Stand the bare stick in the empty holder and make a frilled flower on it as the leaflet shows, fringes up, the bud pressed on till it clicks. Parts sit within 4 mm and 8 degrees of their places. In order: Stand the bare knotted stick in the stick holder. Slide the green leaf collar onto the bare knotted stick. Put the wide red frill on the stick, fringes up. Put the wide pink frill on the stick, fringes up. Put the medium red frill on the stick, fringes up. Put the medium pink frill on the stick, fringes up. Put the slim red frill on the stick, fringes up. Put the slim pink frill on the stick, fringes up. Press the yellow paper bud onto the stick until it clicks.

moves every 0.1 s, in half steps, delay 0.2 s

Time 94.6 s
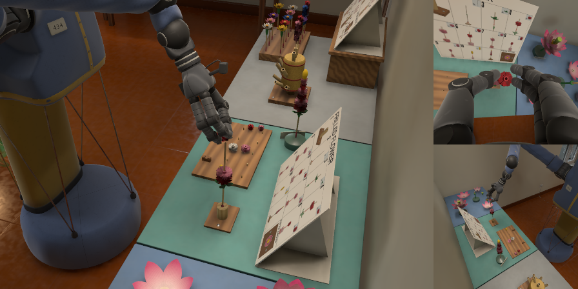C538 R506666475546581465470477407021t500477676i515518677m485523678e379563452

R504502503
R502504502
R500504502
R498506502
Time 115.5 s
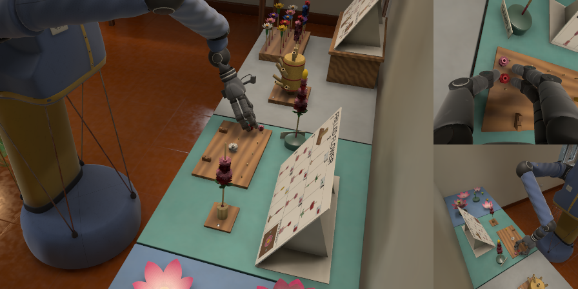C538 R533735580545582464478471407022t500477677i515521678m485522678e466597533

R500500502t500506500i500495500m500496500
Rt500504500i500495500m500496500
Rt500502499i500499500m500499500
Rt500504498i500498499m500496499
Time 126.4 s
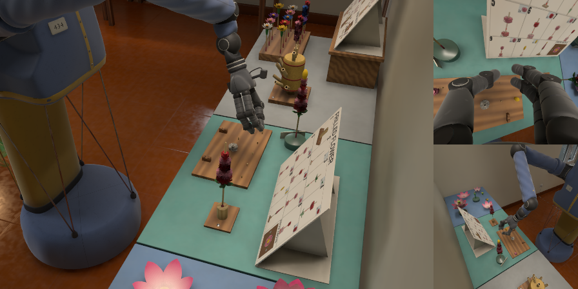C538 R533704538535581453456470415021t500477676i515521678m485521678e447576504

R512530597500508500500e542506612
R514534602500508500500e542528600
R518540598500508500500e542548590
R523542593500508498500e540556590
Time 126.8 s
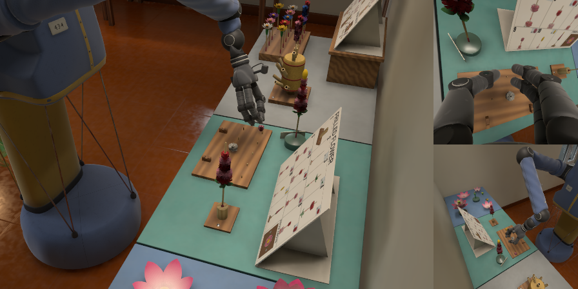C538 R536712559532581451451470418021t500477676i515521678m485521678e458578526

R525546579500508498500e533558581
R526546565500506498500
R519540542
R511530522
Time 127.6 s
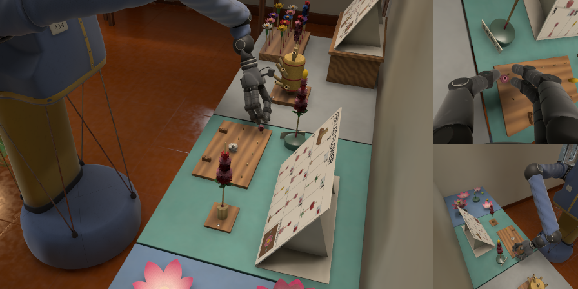C538 R544728581529581449445470422022t500477676i515521678m485521678e469596553

hold
hold
hold
R498498500
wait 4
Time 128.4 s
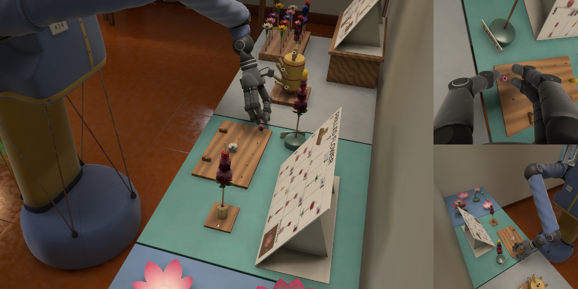C538 R544728581529581449445471421022t500477676i515521678m485521678e469596552

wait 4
R497506495
R494518489
R495524491
R497522495
R498516500
R498510502
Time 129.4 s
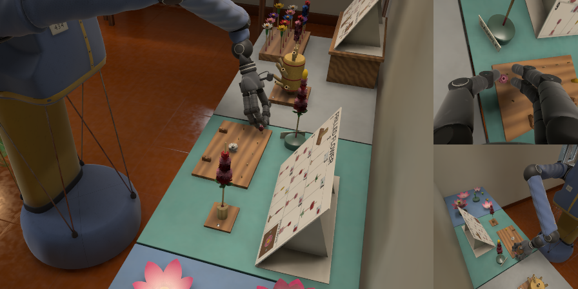C538 R543731579529581449445471421022t500477676i515521678m485521678e469598551

R498504502
hold
Rt500504500i500496500m500496500
R500498500i500495500m500495500
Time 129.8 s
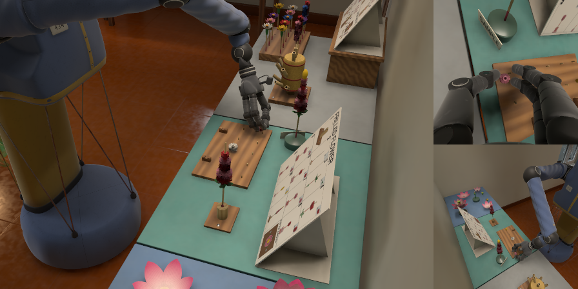C538 R543734579529581449445471422022t500477676i515521678m485521678e470600552

Rt500504500i500495500m500495500
Rt500504500i500495500m500495500
R498498502t500501499i500499499m500498499
Rt500504498i500498499m500496498
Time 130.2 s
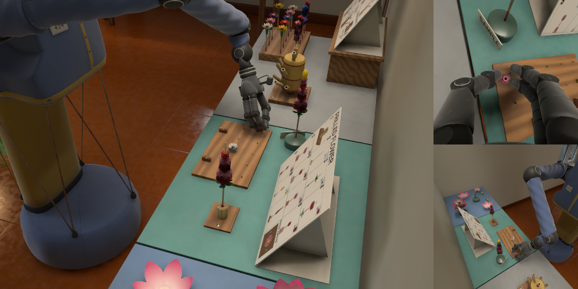C538 R543735579529581449445471421015t500480676i515517678m485518678e470600552

Rt500505498i500498499m500495498
hold
Ri500498499
Rm500494498
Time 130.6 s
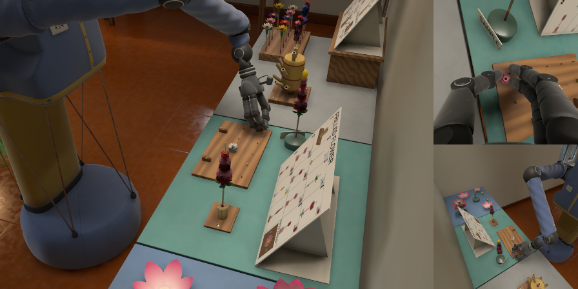C538 R543735579529581449445471421012t500481676i515515677m485518678e470600552

Rt500504499
Ri500499500
hold
R498496500
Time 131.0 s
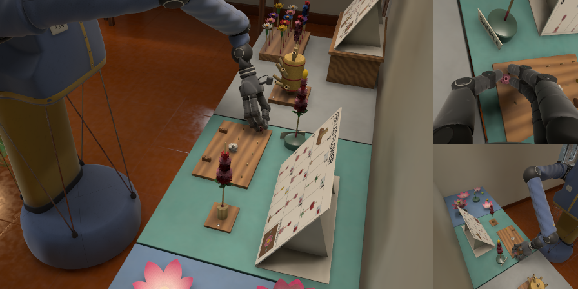C538 R543735579529581449445471421010t500482676i515512676m485518678e470600552

R498482500
R496466497
R491446480
R482432461
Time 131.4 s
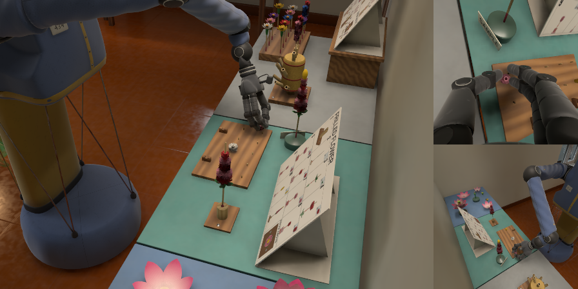C538 R543732579529581449445471421010t500482676i515512677m485518678e470600551

R473428441500498500500
R470432426500494502500e464426435
R467438418500492502500e457422430
R465438415500492502500e453434417
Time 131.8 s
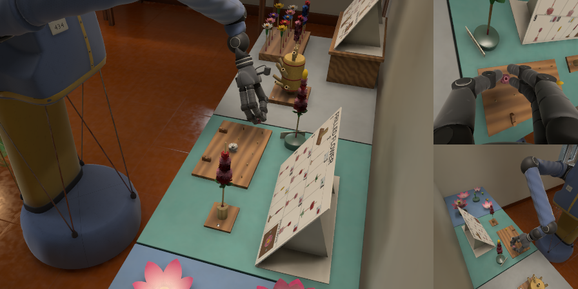C538 R539719569530581450447471421010t500482676i515512677m485518678e465589542

R464442413502490502500e449446406
R464444413500488502500
R464444413500488502500
R463444415500490502500
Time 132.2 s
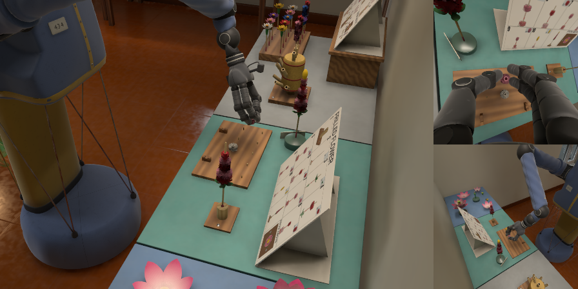C538 R531706550534581453453471417010t500482676i515512677m485518678e454572524

R463442415500490502500
R463442417500490502500e423462414
R463442417500488500500e417464415
R461442419500488500500
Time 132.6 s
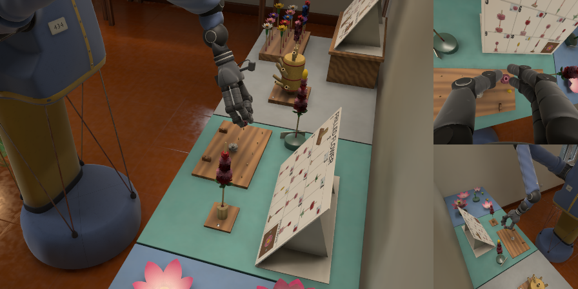C538 R523695531537582456461470413010t500482676i515512677m485518678e439562504

R461442419500490500500
R461442417498492500500
R461444417498490500500e402484421
R459446416500490500500e395488422
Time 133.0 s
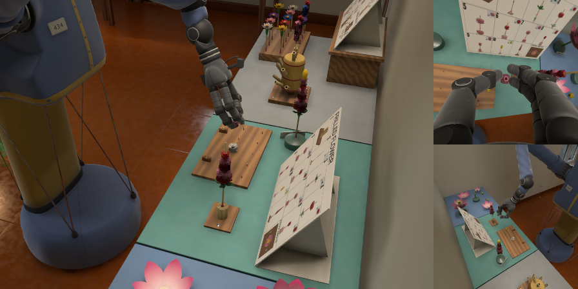C538 R515683513541582459468471410010t500482676i515512677m485518678e419554485

R459446416500492500500e393496424
R459448414500492500500e394504428
R465456417500494500500e404516431
R472466426500496500500e421548424
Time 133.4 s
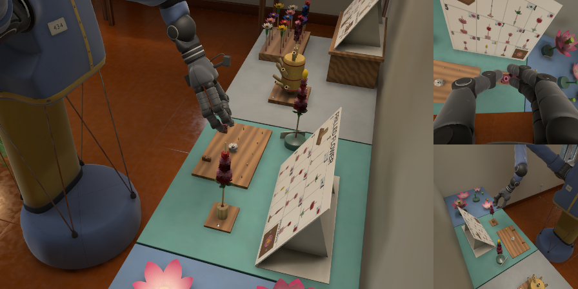C538 R506671494544581462475471408010t500482676i515512677m485518678e396551469

R483478442e447564430
R492490460e471548455
R499494484
hold
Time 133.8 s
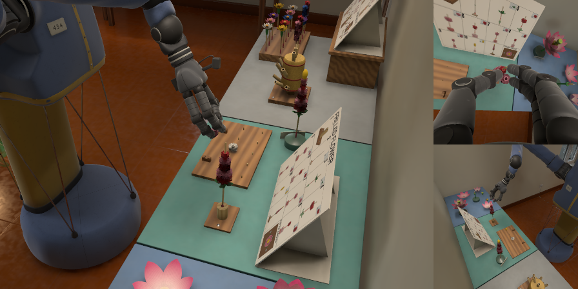C538 R501665479545582464478472407010t500482676i515512677m485518678e379559454

hold
R497498504498500500500
R498498502m500493498
hold
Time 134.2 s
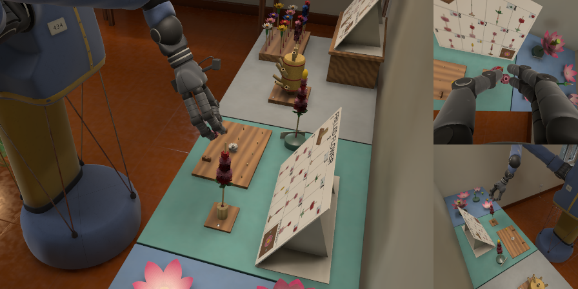C538 R501665478545581464478471407010t500482676i515512677m485518678e377560453

hold
hold
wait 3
R502498502
R508498501
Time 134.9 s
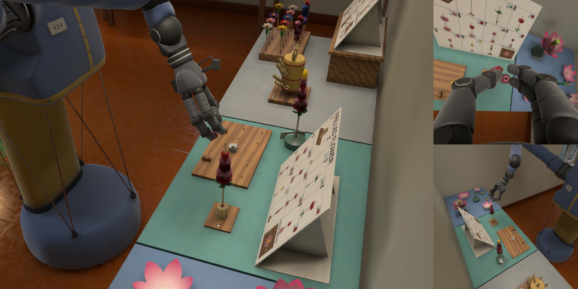C538 R501665478545581463478471407010t500482676i515512677m485518678e378560453

R510498500
R510496500
R508496501
R508496501
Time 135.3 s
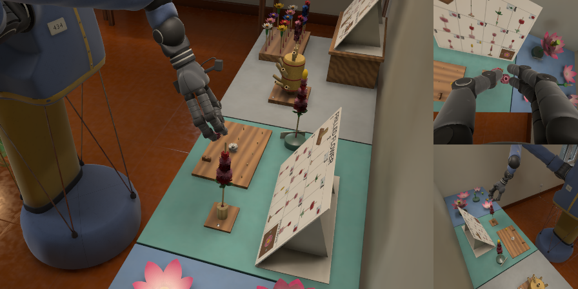C538 R502666477545581463478471407010t500482676i515512677m485518678e379561453

R510496502
R510498502
R508498501
R508498499
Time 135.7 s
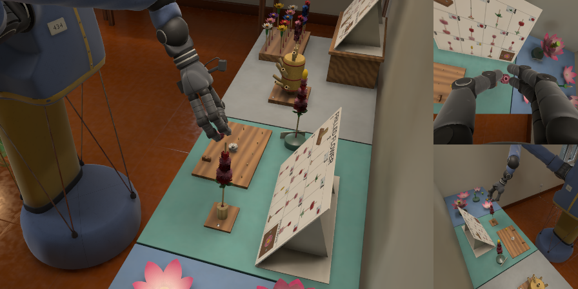C538 R505665477545581463478471407010t500482676i515512677m485518678e380561454

R510498500
R510500502
R508502503
R504504503
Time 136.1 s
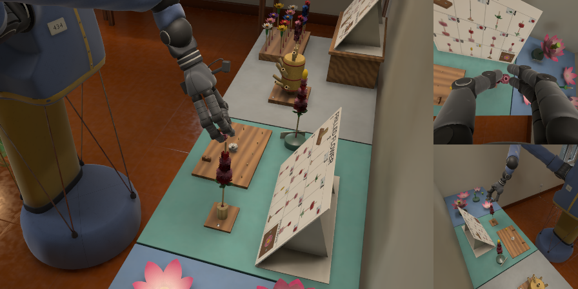C538 R507666476545581463477471407010t500482676i515512677m485518678e382561454

R502504502
R500504502
R500504502
R499506504
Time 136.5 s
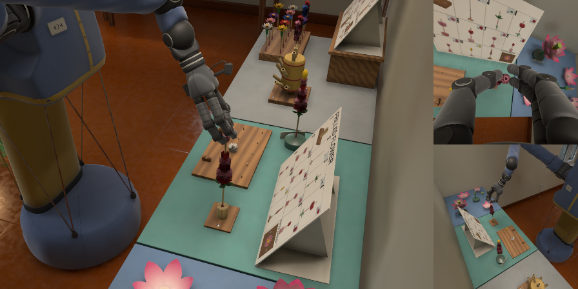C538 R508667476545581463478471407010t500482676i515512677m485518678e383562454

R499506504
R499504504
R498502502
hold
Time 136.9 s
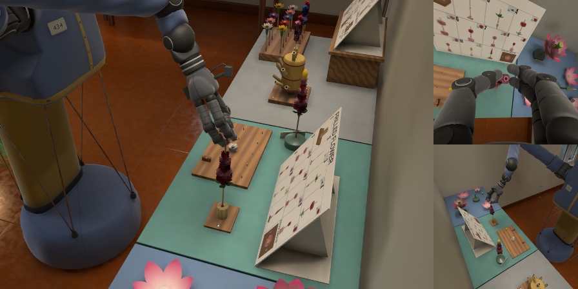C538 R508669476545581463478471407010t500482676i515512677m485518678e384563454

hold
R499496504
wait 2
R499496504
R499496506
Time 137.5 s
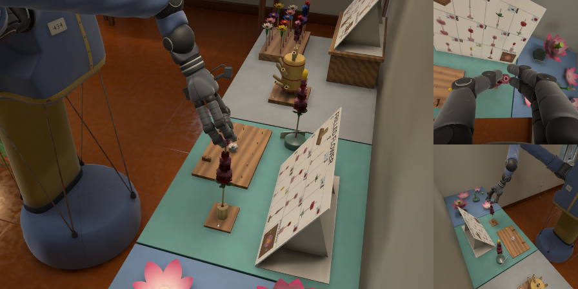C538 R508670476545581463478471407010t500482676i515512677m485518678e384563454

hold
hold
hold
R498512502e501526484
R496524499e502546474
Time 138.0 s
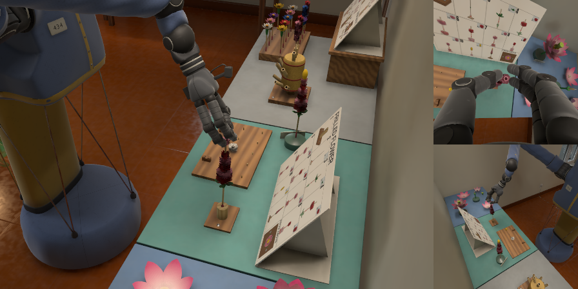C538 R508670477545581463478471407010t500482676i515512677m485518678e384563454

R494528499m500492497e502544476
R494520499t500503499m500494498e500526486
R496508501t500501500m500498499
Rt500499500i500501500m500501500
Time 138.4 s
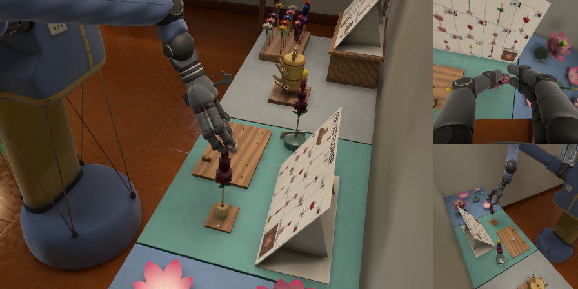C538 R507675476545581463478471407010t500482676i515512677m485518678e385569451

Rt500498500i500503500m500502500
Rt500497500i500504500m500503500
R500498502t500496500i500505500m500504500
Rt500495500i500508501m500504500
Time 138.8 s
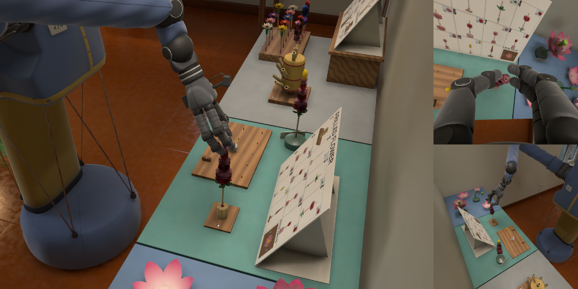C538 R507675476545581463478471407013t500480677i515513676m485519679e385570450

Ri500507501
hold
Ri500503501
hold
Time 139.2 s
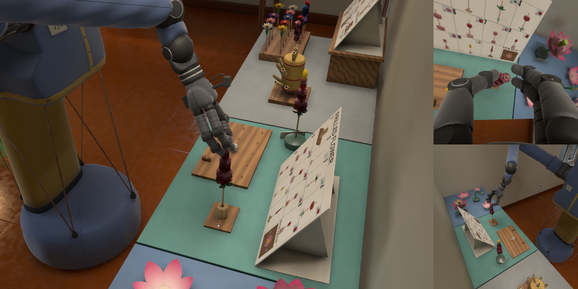C538 R507676476545581463478471407023t500476677i515520677m485523679e385570450

hold
R489486506i500501500
R478474513
R463468530
R453474549500498500500
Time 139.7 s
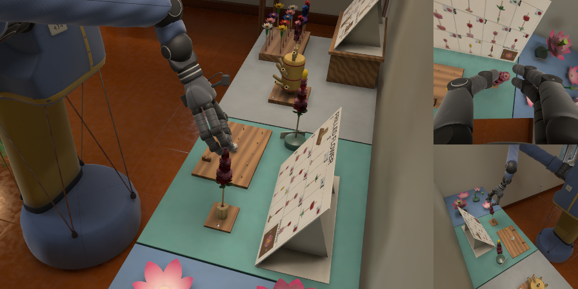C538 R506674476545581463478471407026t500475677i515523678m485524679e384570450

R465510565500496502500
R488550573t500503500i500497500m500497499e550506518
R508576572501498504500t500505498i500496499m500495498e573516526
R517582568501496504500t500502500i500498500m500497500e577528525
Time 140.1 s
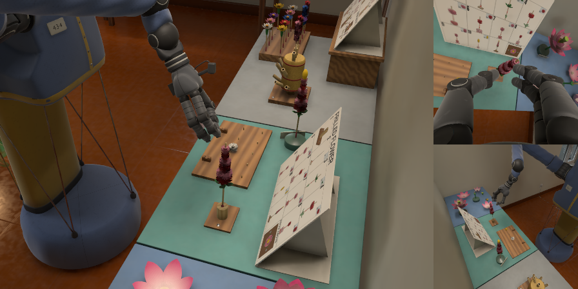C538 R498674487546581464479471407026t500475677i515523678m485524679e382567451

R518582564t500505498i500496499m500495499e577536523
R518582562500496500500t500498501i500501501m500501501e577540525
R518582564t500505499i500496499m500496499e577544527
R518582566502496500500t500498502i500501501m500502501e574548529
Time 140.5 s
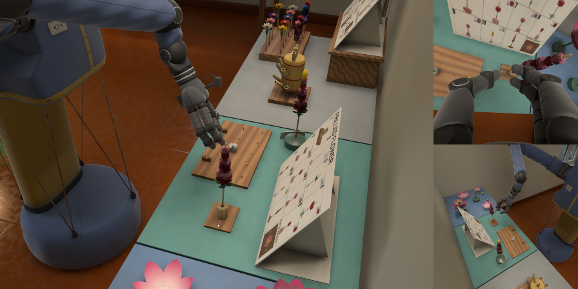C538 R502690499545582465481470406019t500479676i515520678m485520678e400571458

R516582565502496500500t500499501
R512580565502496500500t500497501
R506576562i500501500m500501500
R501566553500498500500
